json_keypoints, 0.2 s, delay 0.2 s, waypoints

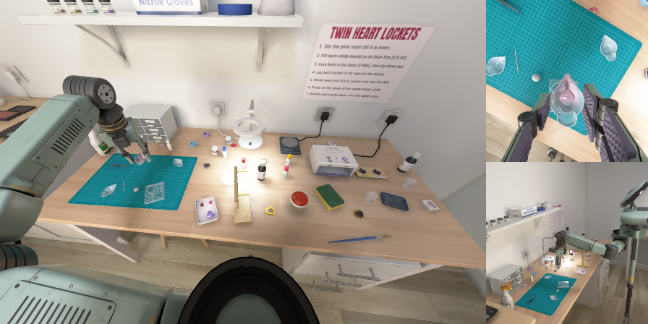R 630 405 179, 15 8 -99, 49 -87 1, 41. Base. Head 4 45. Camera 237 6 575, 70 5 -71, 7 -100 0
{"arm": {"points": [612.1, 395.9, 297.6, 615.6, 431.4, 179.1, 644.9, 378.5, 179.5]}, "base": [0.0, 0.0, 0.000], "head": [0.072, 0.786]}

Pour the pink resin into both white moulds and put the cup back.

{"arm": {"points": [632.3, 447.8, 291.7, 636.8, 484.0, 173.6, 665.7, 432.2, 173.8]}, "base": [0.0, -0.1, 0.000]}
